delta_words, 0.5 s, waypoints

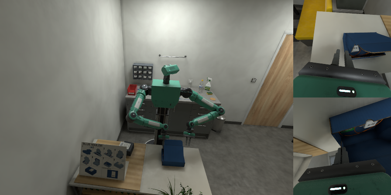R 203 1125 962, -3 68 -73, 99 -8 -12, 2. L 446 1088 973, -21 70 -68, -95 1 30, 16. Base. Camera 2122, 1 49 87, 100 -2 0

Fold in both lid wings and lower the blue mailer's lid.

R left 1 down 1 tipaway 0 open 2 L left 3 up 47 near 56 tipaway 20 cw 26 tipleft 2 B500500500
